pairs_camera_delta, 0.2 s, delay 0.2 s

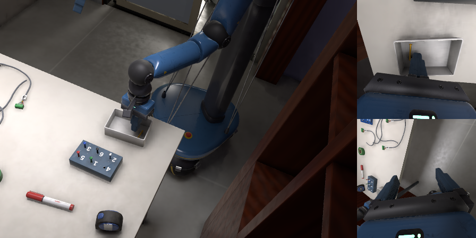R -365 -414 1121, -46 80 39, -22 -53 82, 94. L -144 25 1035, -17 71 68, -88 -42 23, 0. Camera 884, 17 -61 -78

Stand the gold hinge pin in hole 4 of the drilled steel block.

R: position x=+0 y=+0 z=+0 | L: position x=+4 y=+9 z=-3 rotation rx=+5.7 ry=-1.3 rz=-2.7 grip=+12
